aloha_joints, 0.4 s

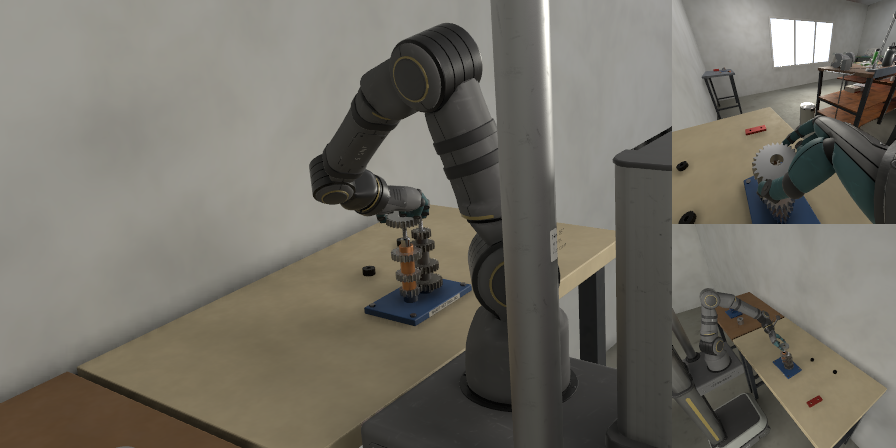R joints -37 12 -46 123 121 -61 3, 401 -218 167, 49 -55 -68, -75 -66 0, 37, tips 13 6 104, 13 72 105, 5 38 53. Torso joints 541. Base. Camera -487 876 624, 66 -69 -31, -74 -66 -11
[-0.646, 0.202, -0.805, 2.155, 2.108, -1.067, 0.057, 0.46, 0.013, 0.006, 0.104, 0.013, 0.072, 0.105, 0.005, 0.038, 0.053, 0.541, 0.000, 0.000, 0.000]

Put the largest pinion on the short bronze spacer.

[-0.601, 0.292, -0.782, 2.145, 2.179, -1.001, 0.033, 0.27, 0.016, 0.021, 0.103, 0.013, 0.058, 0.104, 0.005, 0.038, 0.053, 0.541, 0.000, 0.000, 0.000]
